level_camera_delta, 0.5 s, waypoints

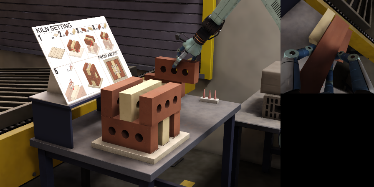R 180 437 1943, -56 77 29, 46 -1 89, 38, tips 0 -42 147, 8 18 141, -11 17 141. Base. Camera 633, 0 29 96, 100 0 0

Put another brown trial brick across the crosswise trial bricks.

R452415335499499498485t500539484i486477485m518479485 B500500500
